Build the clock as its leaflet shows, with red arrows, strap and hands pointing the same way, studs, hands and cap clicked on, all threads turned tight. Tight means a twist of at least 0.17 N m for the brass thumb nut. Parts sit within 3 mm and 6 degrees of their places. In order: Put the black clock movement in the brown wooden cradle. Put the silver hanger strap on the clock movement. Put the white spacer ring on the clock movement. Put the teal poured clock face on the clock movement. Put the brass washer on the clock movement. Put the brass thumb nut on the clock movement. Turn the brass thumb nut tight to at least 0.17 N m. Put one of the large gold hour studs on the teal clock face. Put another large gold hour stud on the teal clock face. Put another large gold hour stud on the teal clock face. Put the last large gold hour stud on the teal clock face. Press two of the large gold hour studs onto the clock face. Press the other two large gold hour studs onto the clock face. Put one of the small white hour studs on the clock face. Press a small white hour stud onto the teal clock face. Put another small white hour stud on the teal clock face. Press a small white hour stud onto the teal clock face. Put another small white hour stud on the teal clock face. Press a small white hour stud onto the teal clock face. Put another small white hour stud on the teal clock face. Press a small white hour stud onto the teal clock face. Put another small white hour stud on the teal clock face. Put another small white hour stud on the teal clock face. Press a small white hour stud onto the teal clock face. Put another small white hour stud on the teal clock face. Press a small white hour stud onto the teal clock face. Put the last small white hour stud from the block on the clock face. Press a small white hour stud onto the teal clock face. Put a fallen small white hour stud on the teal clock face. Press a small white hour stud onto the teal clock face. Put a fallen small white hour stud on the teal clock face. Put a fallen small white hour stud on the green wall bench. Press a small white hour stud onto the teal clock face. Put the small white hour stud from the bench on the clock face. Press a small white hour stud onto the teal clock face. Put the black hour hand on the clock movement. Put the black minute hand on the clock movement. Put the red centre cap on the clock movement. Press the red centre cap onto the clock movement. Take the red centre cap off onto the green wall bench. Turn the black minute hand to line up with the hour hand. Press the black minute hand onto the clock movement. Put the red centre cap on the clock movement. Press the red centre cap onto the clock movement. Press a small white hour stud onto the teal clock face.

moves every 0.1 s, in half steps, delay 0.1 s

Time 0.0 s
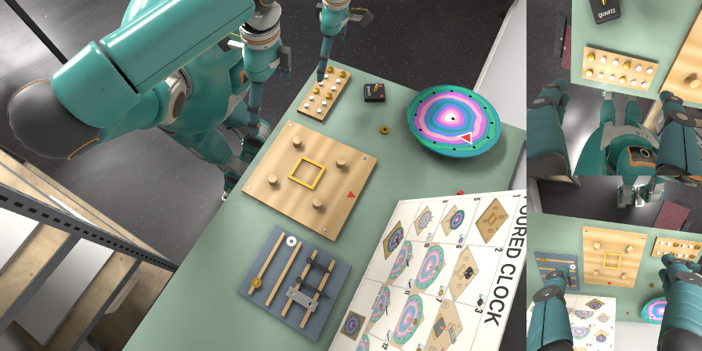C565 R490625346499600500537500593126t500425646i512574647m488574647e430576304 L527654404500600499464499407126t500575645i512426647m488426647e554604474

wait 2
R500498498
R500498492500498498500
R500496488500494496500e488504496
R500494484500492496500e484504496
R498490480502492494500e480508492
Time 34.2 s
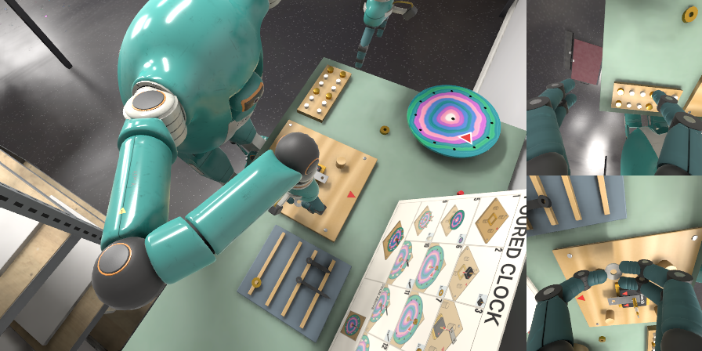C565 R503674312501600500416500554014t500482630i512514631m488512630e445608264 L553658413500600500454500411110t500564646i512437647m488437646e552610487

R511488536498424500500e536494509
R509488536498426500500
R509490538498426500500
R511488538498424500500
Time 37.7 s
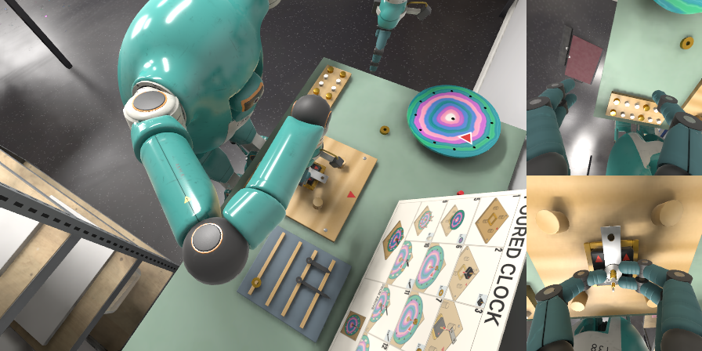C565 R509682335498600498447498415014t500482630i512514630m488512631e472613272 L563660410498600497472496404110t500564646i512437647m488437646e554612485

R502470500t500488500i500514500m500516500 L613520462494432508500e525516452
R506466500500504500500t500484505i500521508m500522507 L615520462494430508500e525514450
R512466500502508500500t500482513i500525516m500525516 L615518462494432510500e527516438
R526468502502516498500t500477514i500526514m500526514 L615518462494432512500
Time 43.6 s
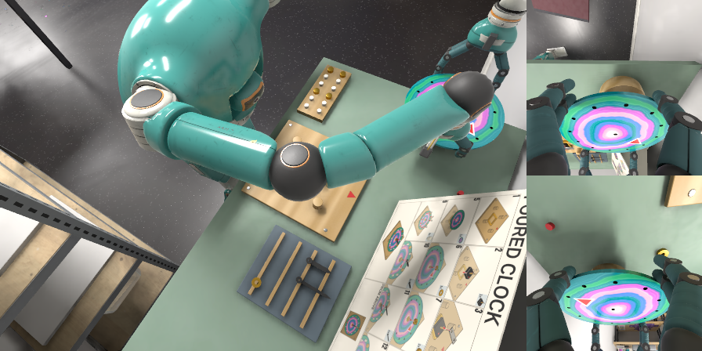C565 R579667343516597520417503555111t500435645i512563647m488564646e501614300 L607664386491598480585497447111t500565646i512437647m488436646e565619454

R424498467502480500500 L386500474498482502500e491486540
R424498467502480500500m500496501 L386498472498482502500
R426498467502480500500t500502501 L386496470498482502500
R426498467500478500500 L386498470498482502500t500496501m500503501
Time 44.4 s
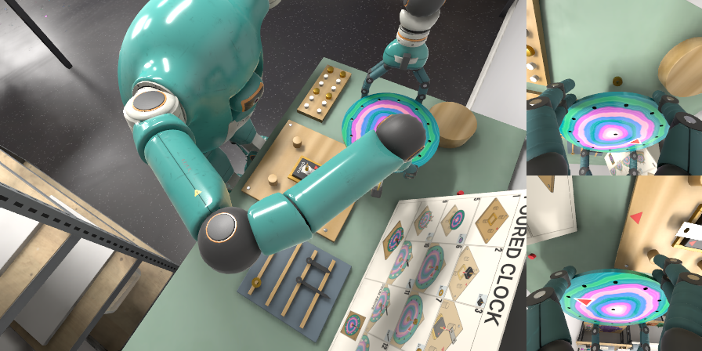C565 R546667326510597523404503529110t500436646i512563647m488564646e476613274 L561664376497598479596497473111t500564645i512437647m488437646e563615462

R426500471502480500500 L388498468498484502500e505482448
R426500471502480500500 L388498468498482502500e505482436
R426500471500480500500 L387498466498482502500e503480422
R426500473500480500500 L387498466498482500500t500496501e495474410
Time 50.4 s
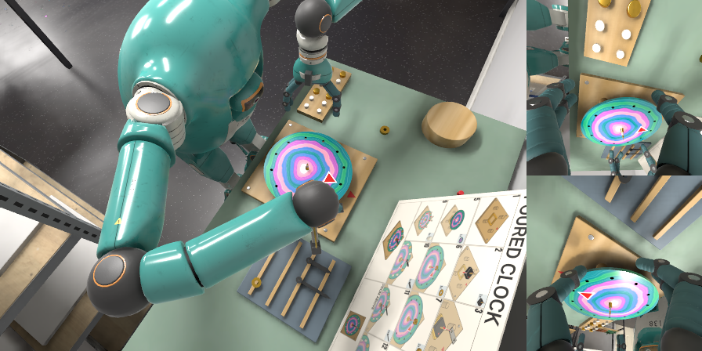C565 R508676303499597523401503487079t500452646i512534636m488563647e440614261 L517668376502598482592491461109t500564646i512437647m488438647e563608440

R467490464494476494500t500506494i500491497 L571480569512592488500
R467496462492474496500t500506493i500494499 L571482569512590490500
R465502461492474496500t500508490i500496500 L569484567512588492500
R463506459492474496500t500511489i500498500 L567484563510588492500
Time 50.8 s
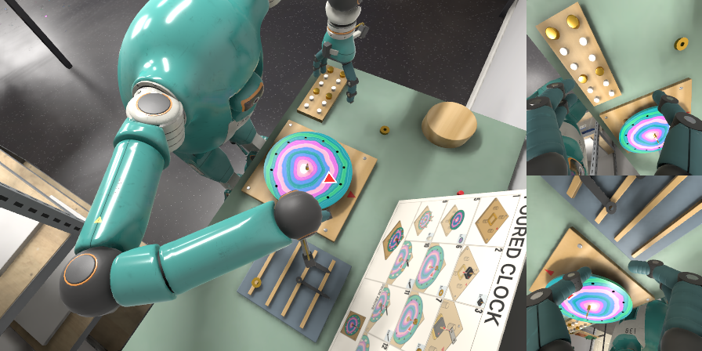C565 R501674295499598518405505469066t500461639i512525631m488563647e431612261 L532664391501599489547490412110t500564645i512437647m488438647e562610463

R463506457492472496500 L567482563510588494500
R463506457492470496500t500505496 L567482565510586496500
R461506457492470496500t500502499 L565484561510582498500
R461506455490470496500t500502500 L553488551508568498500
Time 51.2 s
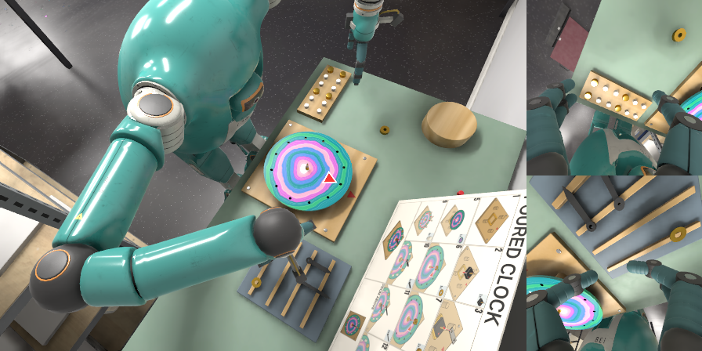C565 R493675286499599513414506449055t500471629i512523631m488563647e421611263 L547660405500600496485496401110t500564645i512437647m488438647e557612479

R459508455490470498500t500503504i500493497m500489501 L537492535506548498500
R461508457492470498500t500491507i500499500m500498500 L520494520504530500500
R465506461492474498500t500500499i500501500m500491499 L510496508e496494502
R467506462492476498500t500503496m500490499 Le498494500
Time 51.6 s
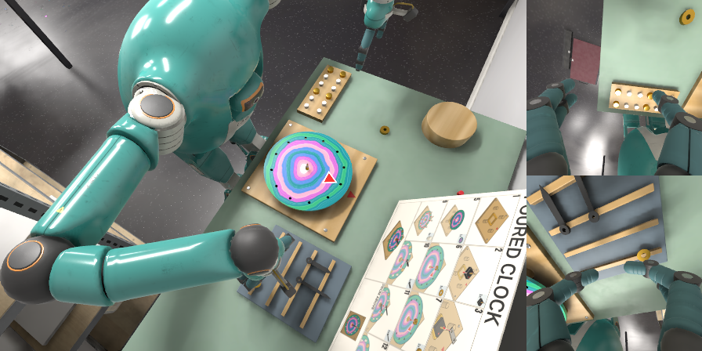C565 R484677276499600507428504431053t500468634i512520630m488557647e412609265 L553658412499600500454500411110t500564645i512437647m488438647e553612486

R469508464494476500500m500489500
R474510470494480500500t500504498m500488495
R486512482496488500500t500502500m500488491 L500502498
R494514492498494500500m500487485
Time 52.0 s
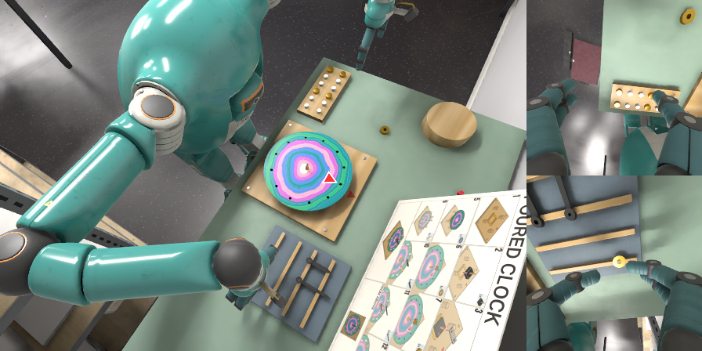C565 R478679269499600503440502420042t500474629i512523630m488543644e405607268 L554658412500600500454500411110t500564645i512437647m488438647e553611486

R496516496t500489505m500488488
R496514496500498500500m500489493
Rt500501501i500498500m500500501
Rt500521490i500491496m500495500
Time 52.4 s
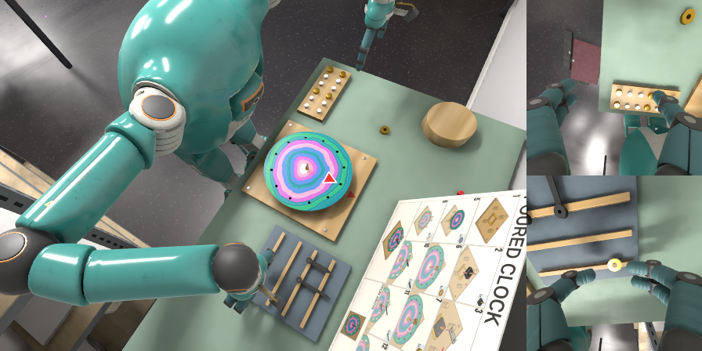C565 R477682268499600502442501419043t500466633i512523630m488528631e405607268 L554658412500600500454500411110t500564645i512437647m488438647e553611486

Rt500506496i500500501m500495499
Rt500499498i500499500m500492497
Rt500503498i500495498m500486494
Rt500499500i500501500m500498499
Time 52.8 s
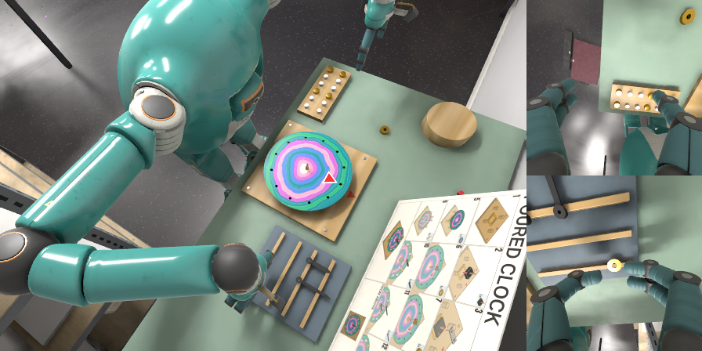C565 R477682268499600502441501419029t500475629i512520630m488523630e405607268 L554658412500600500454500411110t500564645i512437647m488438647e553611486

Rt500500501i500504501m500502501
hold
R500506500
R502516502498500498500
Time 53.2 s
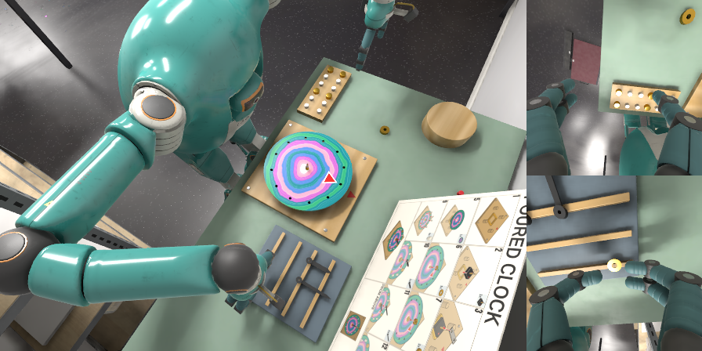C565 R478682268499600502441501419029t500476629i512522630m488522630e405607268 L554658412500600500454500411110t500564645i512437647m488438647e553611486

R502524502
R500522500498500498500
R500516500
hold
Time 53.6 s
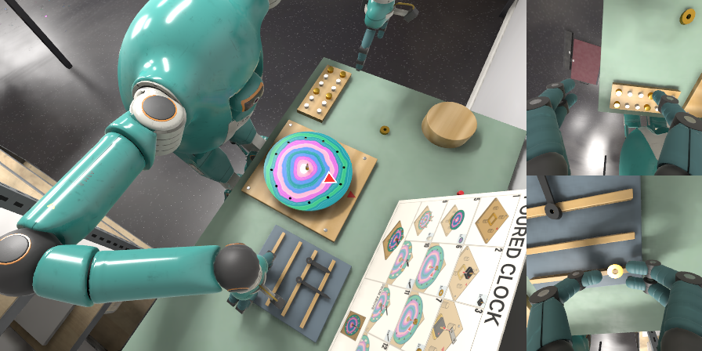C565 R478686268500600501441501419029t500476629i512522630m488522630e405608268 L554658412500600500454500411110t500564645i512437647m488438647e553611486

hold
hold
Rt500506500i500496500m500495500
hold
Ri500496500
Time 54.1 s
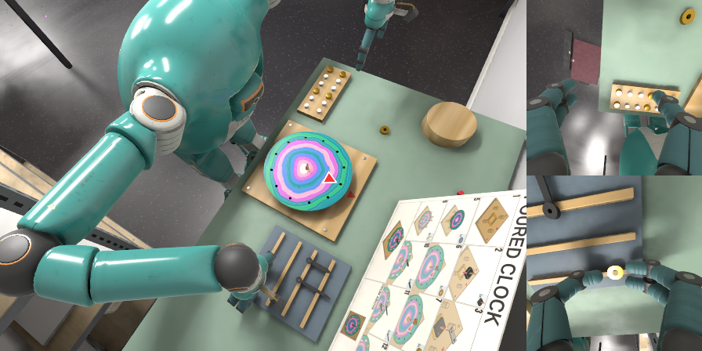C565 R478687268501600501441501419025t500479629i512521630m488520630e405608268 L554658412500600500454500411110t500564645i512437647m488438647e553611486

Rt500503500i500496500m500495500
Ri500496500m500495500
Rt500502500i500496500
Rt500503500i500496500m500495500
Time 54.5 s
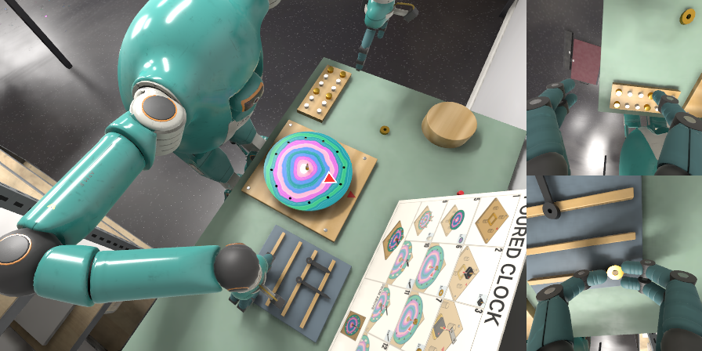C565 R478687268501600501441501419016t500483629i512516630m488515630e405608268 L554658412500600500454500411110t500564645i512437647m488438647e553611486

Rt500504500i500496500m500495500
Rt500499500i500496500m500498500
Rt500501498i500499499m500499499
Rt500503497i500498498m500498498
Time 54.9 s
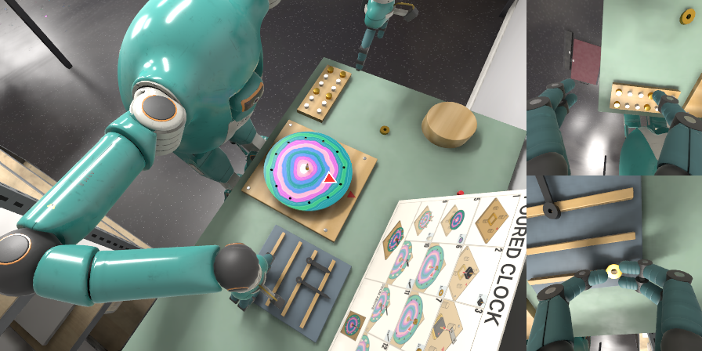C565 R478687268501600501441501419013t500483630i512513631m488512631e405608268 L554658412500600500454500411110t500564645i512437647m488438647e553611486

Rt500503498i500500499m500499499
R500496500t500503499i500498499m500498499
R500488500
R502478506
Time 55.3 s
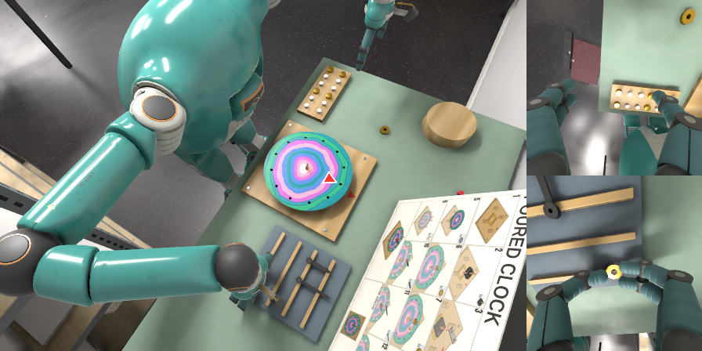C565 R478686268500600501441501419013t500483629i512514630m488513631e405608268 L554658412500600500454500411110t500564645i512437647m488438647e553611486

R510470520
R523468546
R539472581500498500500
R550476607500496502500
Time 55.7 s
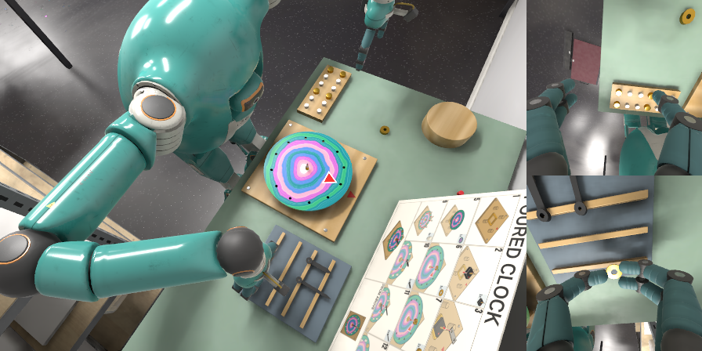C565 R481680275501600500442501419013t500483630i512514630m488513630e406607267 L554658412500600500454500411110t500564645i512437647m488438647e553611486

R554478617500496502500t500503498e594512475
R554478615
R554478615500496500500t500504498
R552480617i500497499
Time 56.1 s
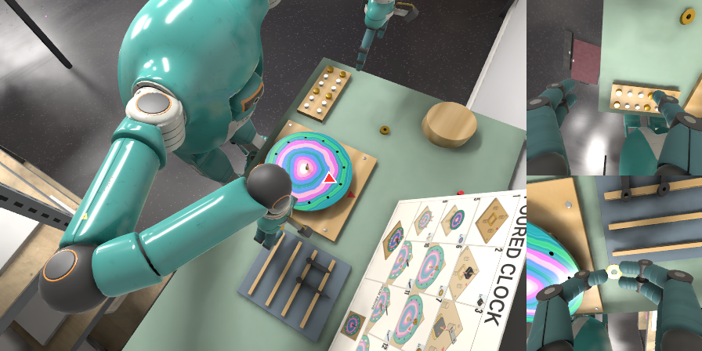C565 R493675300500600499444499417013t500483629i512514630m488513631e425610262 L554658412500600500454500411110t500564645i512437647m488438647e553611486

R554478615500496500500m500497499
R552478611e634494528
R548482605502498502500e627490542
R539492587502498502500
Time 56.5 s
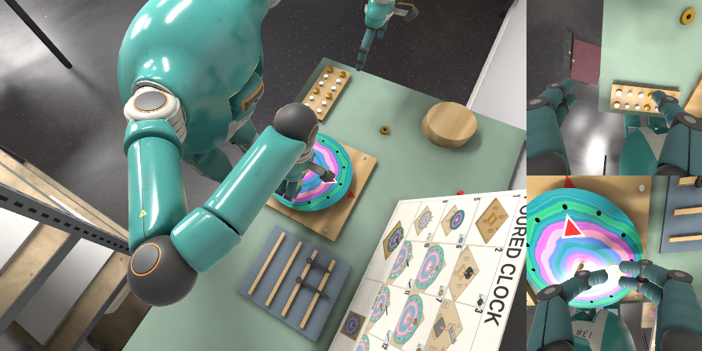C565 R504670325500600498446498416013t500483629i512514631m488513631e455611265 L554658412500600500454500411110t500564645i512437647m488438647e553611486

R525506556
R512510528
R504508508
hold
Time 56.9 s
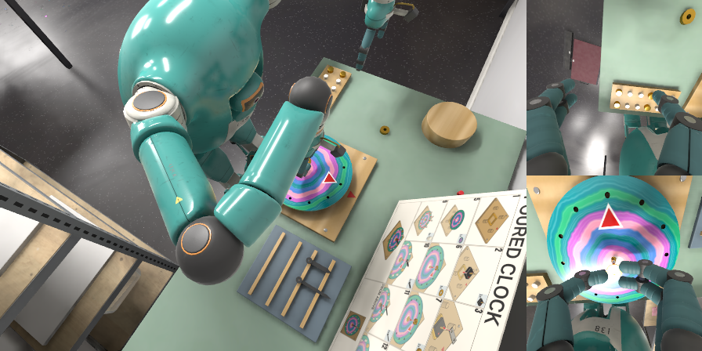C565 R509671335499600499447498415013t500483629i512514631m488513631e471611271 L554658412500600500454500411110t500564645i512437647m488438647e553611486

hold
hold
R500500500
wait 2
R502512498
R504526498500498498500
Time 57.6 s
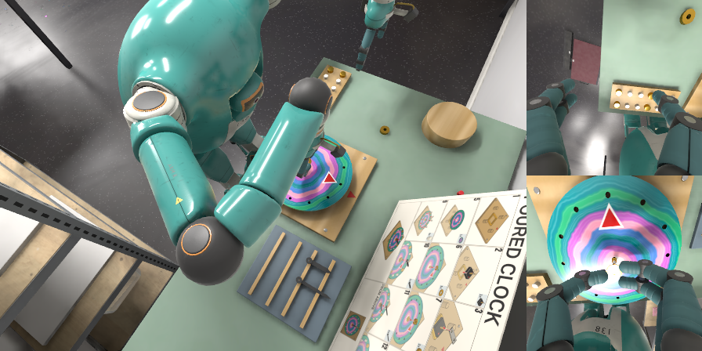C565 R509671335499600499447499415013t500483629i512514631m488513631e471611271 L554658412500600500454500411110t500564645i512437647m488438647e553611486

R504536498
R502536498500500500500
R500528500
R500518500
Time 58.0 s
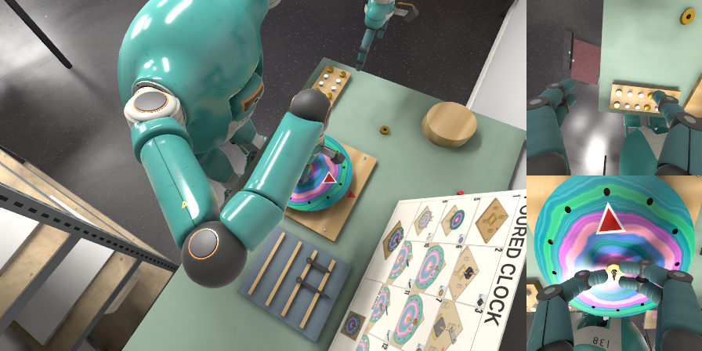C565 R510678335500600499447499415012t500484629i512514631m488512630e471615271 L554658412500600500454500411110t500564645i512437647m488438647e553611486

R500510500
hold
Rt500503499i500496498
hold
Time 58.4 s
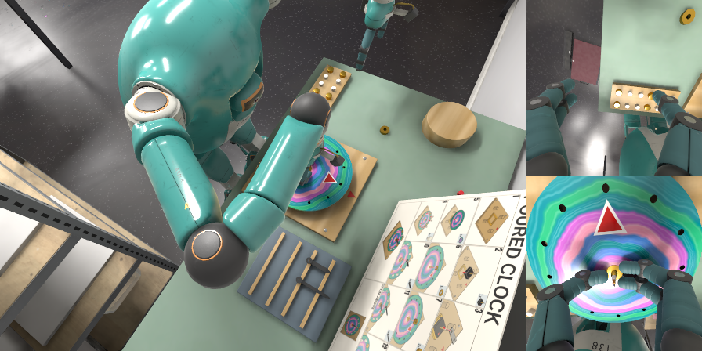C565 R510680335500600499447499415012t500484629i512514631m488512630e472617271 L554658412500600500454500411110t500564645i512437647m488438647e553611486

hold
R500498500t500502499i500498499m500499499 L510500520
R500496500t500500499i500500501m500501500 L521500542
R500490500t500498500i500502500m500502500 L529500560
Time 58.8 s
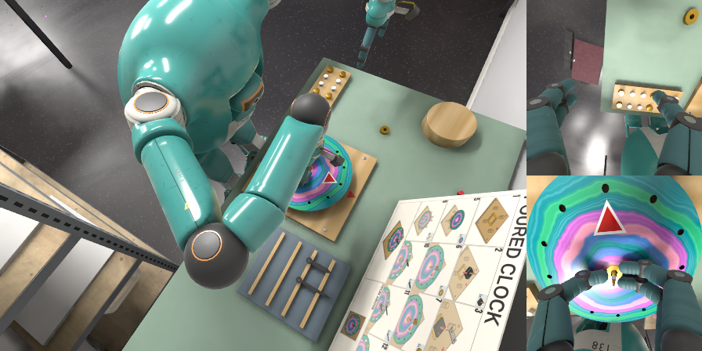C565 R510680335500600499447499415012t500484630i512514630m488512630e472617271 L555658415500600500454500411110t500564645i512437647m488438647e552611487

R500480500t500497500i500503500m500503500 L533500566
R500464500t500495500i500505500m500504500 L529500554
R506454504t500492500i500509500m500511500e502470506 L519500536
R540462521t500494500e532476524 L508500518
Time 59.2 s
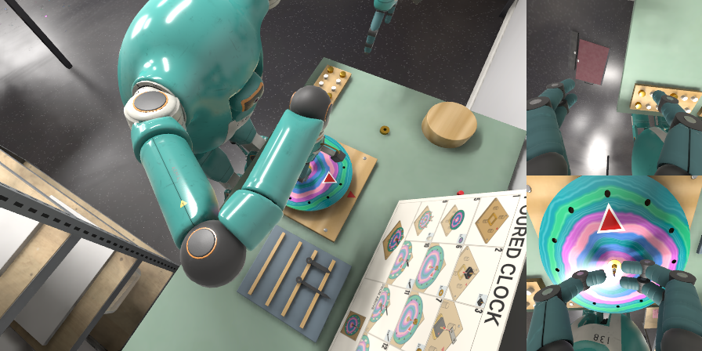C565 R510674335500600499447499415019t500480629i512517631m488515630e471614271 L561658427500600500454500411110t500564645i512437647m488438647e543610498

R577480541
R597504553
R603522556 L502500500
R605528558502500498500
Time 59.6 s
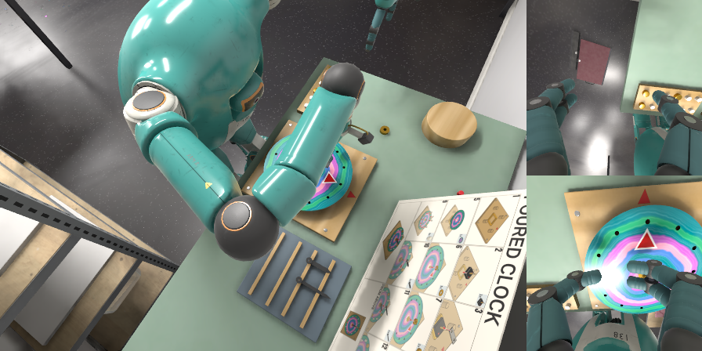C565 R526672344499600499447498415032t500475629i512524631m488524630e483612279 L562658428500600500454500411110t500564645i512437647m488438647e542610499

R605530556
R603534554
R603538554
R595536551
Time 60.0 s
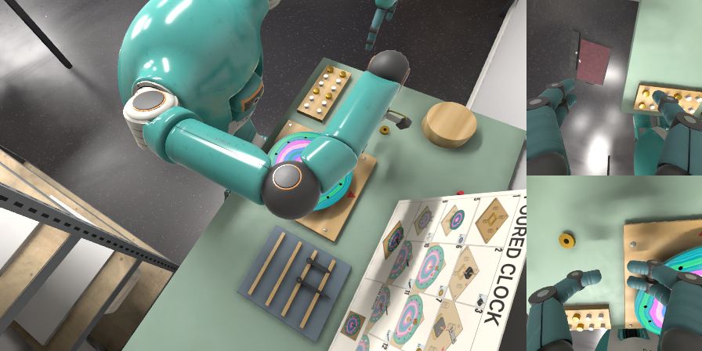C565 R548679356499600499447499415032t500475629i512524631m488524631e499618296 L562658428500600500454500411110t500564645i512437647m488438647e542610499

R583534545
R556528529
R532522516
R514514506
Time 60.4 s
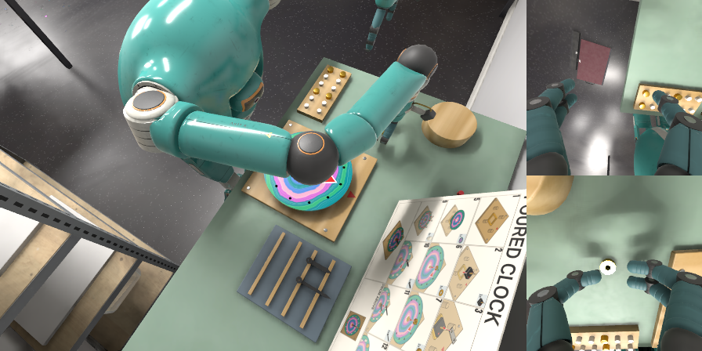C565 R563685364499600499447499415032t500475629i512524631m488524630e508623313 L562658428500600500454500411110t500564645i512437647m488438647e542610499

hold
hold
R500500500
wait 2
R498510506
R494518510
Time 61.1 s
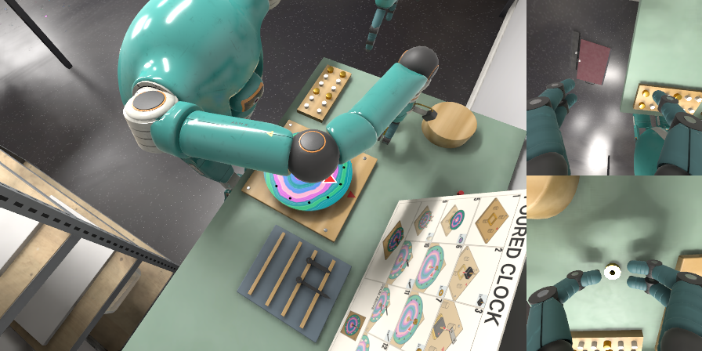C565 R564686365500600500447500415032t500475629i512524631m488524630e509625314 L562658428500600500454500411110t500564645i512437647m488438647e542610499

R496522508
R500518502
R500512500
hold
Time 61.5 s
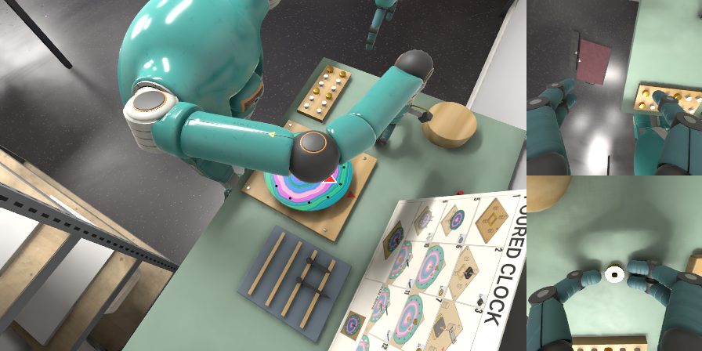C565 R564690366500600499447500415032t500475629i512524631m488524630e509627315 L562658428500600500454500411110t500564645i512437647m488438647e542610499

hold
Rt500507500i500495500m500496500
Rm500496501
Rm500496501
Ri500496501m500496501
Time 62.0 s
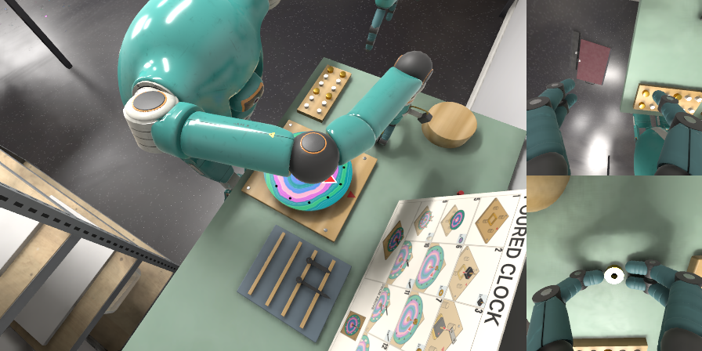C565 R564691366500600499447500415024t500480629i512521630m488521630e509627315 L562658428500600500454500411110t500564645i512437647m488438647e542610499

Ri500496500m500495500
Rt500502500i500495500
Rt500498500i500495500m500500501
Rt500499500i500501500
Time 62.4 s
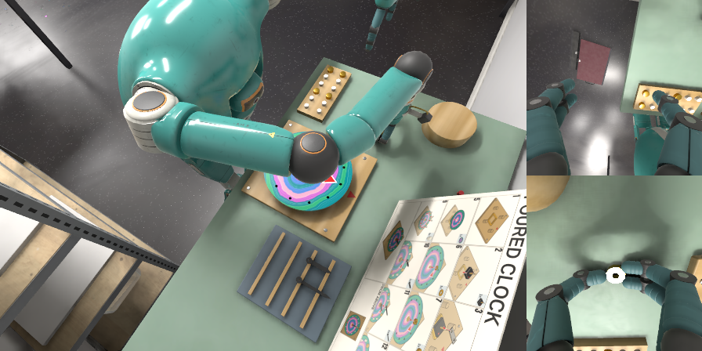C565 R564691366500600499447500415018t500482630i512516630m488518630e509627315 L562658428500600500454500411110t500564645i512437647m488438647e542610499

Rt500502498i500499499m500498499
Rt500506497i500497498m500496498
Rt500508496i500495497m500494497
Rt500506497i500495498
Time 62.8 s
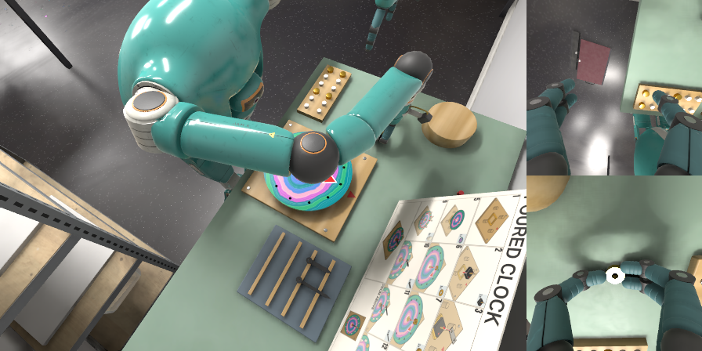C565 R564691366500600499447500415017t500482629i512516630m488517630e509627315 L562658428500600500454500411110t500564645i512437647m488438647e542610499

R500496500t500506497i500494498m500494498
R500488500
R496478498500492500500m500493498
R486470492500478500500t500504498i500496498m500495498
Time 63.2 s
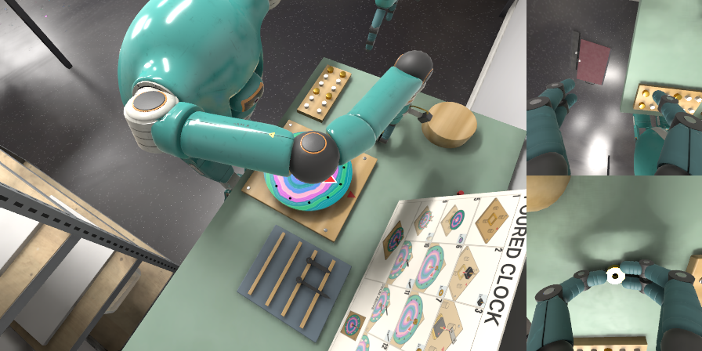C565 R564690366500600500447500415016t500483628i512515630m488517630e509626315 L562658428500600500454500411110t500564645i512437647m488438647e542610499

R474468482500460500500
R460474477500440500500t500504499e481478458
R452478473500426500500
R450480471500422500500
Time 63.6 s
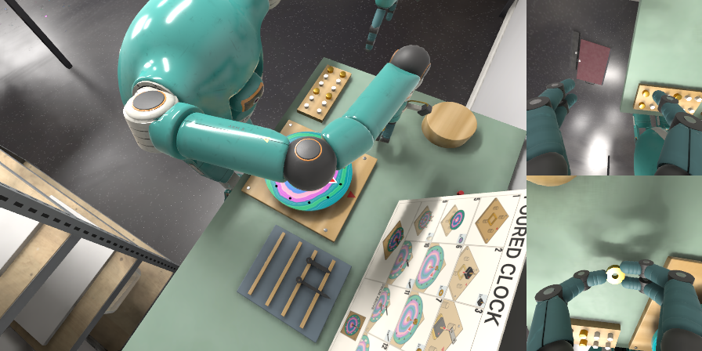C565 R558684363500600500474500403016t500483629i512515630m488517630e507622309 L562658428500600500454500411110t500564645i512437647m488438647e542609500

R448482469500422500500 L494502488498494500500
R450482471498424500500t500505498i500495498m500494498 L484504468494482504500
R450480471498422500500t500506497i500495497m500494497 L469508442488464510500
R450480471500422500500i500494497 L455512417482448514500
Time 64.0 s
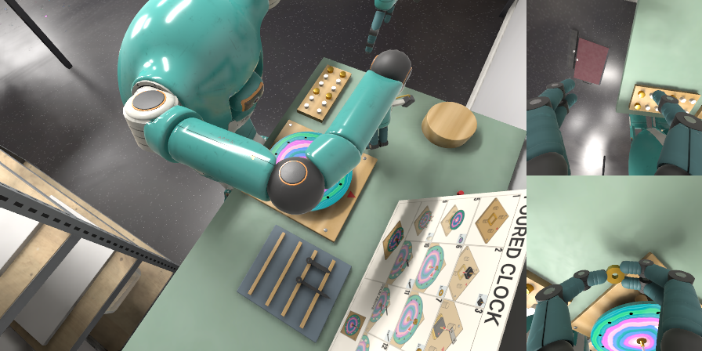C565 R547680357500600500531500405016t500483629i512515630m488517630e501620298 L560659425499600498460498408110t500564645i512437647m488438647e543610498

R450482469500422500500t500507497m500493497 L444514399480438518500e537510455
R450482471498422500500 L442514393480434524500e539512449
R450484471498422502500 L442514393482436528500e539514447
R450484471500422502500 L442516393484436530500
